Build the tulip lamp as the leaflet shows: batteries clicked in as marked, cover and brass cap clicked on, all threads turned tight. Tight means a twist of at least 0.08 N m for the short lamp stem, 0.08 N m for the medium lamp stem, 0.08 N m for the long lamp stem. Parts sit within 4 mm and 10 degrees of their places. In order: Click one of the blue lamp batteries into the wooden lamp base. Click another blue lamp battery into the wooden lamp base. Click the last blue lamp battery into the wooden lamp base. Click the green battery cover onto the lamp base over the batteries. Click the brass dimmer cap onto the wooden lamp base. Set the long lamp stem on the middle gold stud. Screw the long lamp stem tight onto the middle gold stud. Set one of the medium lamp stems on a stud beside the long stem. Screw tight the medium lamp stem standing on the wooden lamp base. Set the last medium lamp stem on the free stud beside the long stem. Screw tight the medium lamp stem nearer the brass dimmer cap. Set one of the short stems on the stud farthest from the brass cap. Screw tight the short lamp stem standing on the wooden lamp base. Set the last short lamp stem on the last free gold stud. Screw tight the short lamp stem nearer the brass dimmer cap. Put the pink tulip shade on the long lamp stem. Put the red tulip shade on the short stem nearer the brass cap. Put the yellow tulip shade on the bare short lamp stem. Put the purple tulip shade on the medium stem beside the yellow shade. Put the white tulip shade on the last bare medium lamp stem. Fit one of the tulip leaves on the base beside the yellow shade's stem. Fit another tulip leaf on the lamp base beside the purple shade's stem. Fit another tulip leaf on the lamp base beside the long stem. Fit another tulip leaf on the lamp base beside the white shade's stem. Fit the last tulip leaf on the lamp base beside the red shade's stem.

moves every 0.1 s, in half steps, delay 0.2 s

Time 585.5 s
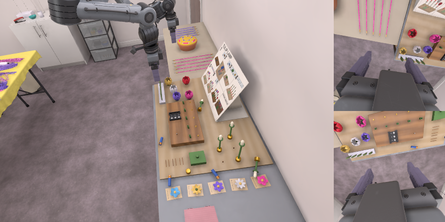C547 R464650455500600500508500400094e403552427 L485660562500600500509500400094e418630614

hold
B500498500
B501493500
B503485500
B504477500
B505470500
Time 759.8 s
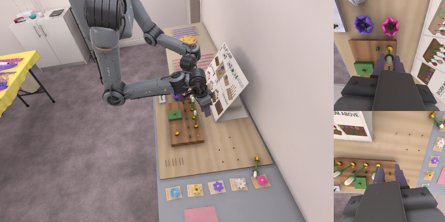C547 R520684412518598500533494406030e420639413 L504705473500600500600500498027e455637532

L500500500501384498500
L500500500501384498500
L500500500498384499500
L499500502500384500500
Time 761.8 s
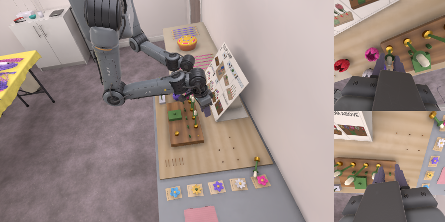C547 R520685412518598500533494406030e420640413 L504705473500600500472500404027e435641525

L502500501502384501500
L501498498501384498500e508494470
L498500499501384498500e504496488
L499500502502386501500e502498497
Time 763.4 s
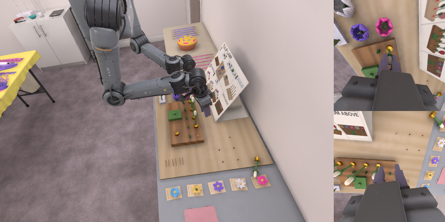C547 R520685412518598500533494406030e420640413 L504705473500600500589500455013e437640521

L502500501501618498500
L503500500501618498500
L503500500501618498500
L503500500501618498500
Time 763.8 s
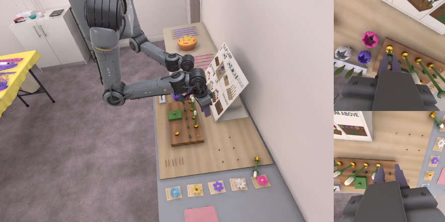C547 R520685412518598500533494406030e420640413 L504705473499600499521500402013e435641527

L503500500501618498500
L503500500498618499500
L501500498498618499500
L501500498500618497500
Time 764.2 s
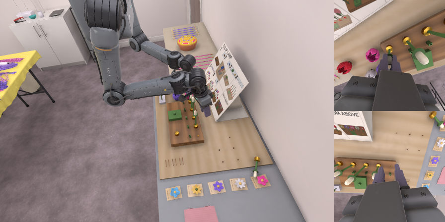C547 R520685412518598500533494406030e420640413 L504706473499600500428500431013e434641530

L501500498498616499500
L501500498500616500500
L501500498500616500500
L501502498500616500500
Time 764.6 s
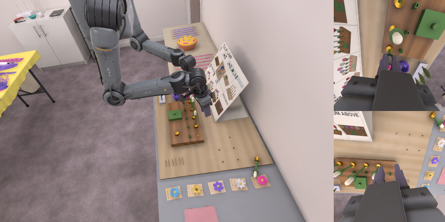C547 R520685412518598500533494406030e420640413 L504706473500600500400500502013e435641531

L501502498498616499500
L501502498498616499500
L500502497500616500500
L498502499500614500500
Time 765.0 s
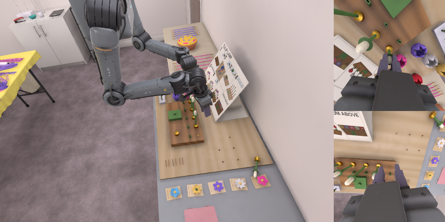C547 R520684412518598500533494406030e420640413 L504706473499600500440500580013e440641530

L500502500498616499500
L500502500498616499500e537490511
L500502500498616499500e515496509
L500502500498616499500e502500507
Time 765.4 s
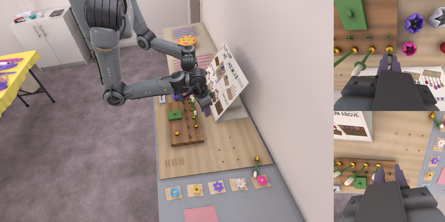C547 R520684412518598500533494406030e420640413 L504706473499600500536500593013e450638530

L500502500498616499500e517496511
L500502500498616499500
L500502500498608499500
L500502500500566500500
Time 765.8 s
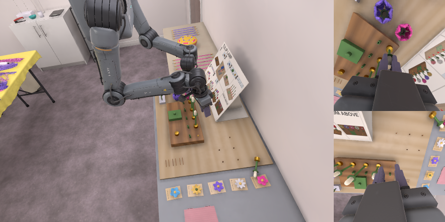C547 R520685412518598500533494406030e420640413 L504706473500600500591500541013e452638530

hold
hold
hold
L502502501500498500514
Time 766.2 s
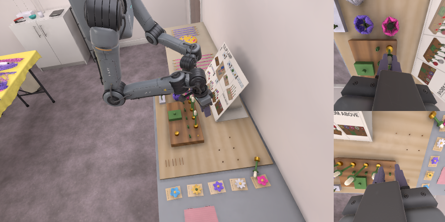C547 R520685412518598500533494406030e420640413 L504706473500600500599500490012e460635534

hold
hold
hold
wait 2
L498500499500492500500
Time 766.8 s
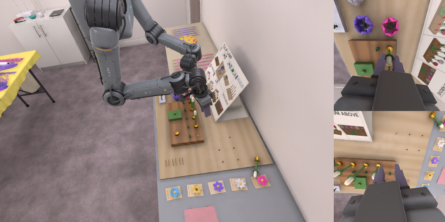C547 R520685412518598500533494406030e420640413 L504706473500600500600500490026e460635534

L500498497500450500500
L501498496498406499500e437520477
L498500499500388500500
L496502502502384501500
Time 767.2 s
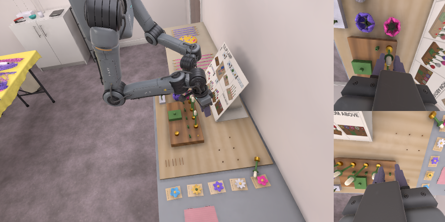C547 R521684412518598500533494406030e420640413 L504706473500600500599500517026e454637531

L502500501501382498500
L502500501501384498500
L499500502501384498500
L500500500501384498500
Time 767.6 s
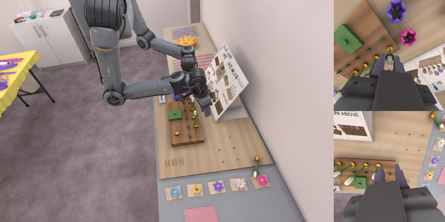C547 R520684412518598500533494406030e420640413 L504706473499600500548500588026e443640529

L500500500501386498500
L500500500500386500500
L500500500498384499500
L500500500501384498500
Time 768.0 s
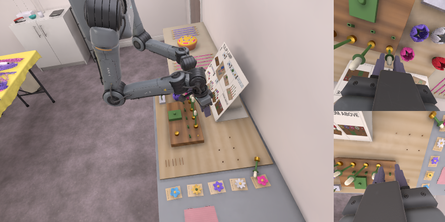C547 R520685412518598500533494406030e420640413 L504706473499600500472499596026e439641530

L500500500501386498500
L503500500500386500500
L500500500500384500500
L498500499500384500500
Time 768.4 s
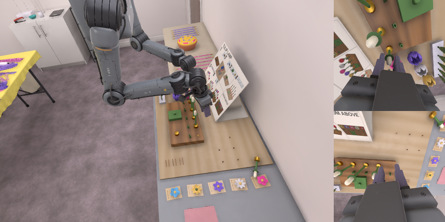C547 R520685412518598500533494406030e420640413 L504706473500600500408500538026e435641531

L500500500500384500500
L500500500502384501500
L502500501502384501500
L500500500501384498500
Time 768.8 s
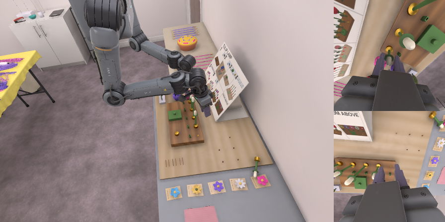C547 R520685412518598500533494406030e420640413 L504706473500600499413500452026e434641529

L500500500501384498500e508496476
L500500500500384500500
L501500498500384500500
L502500501502386501500
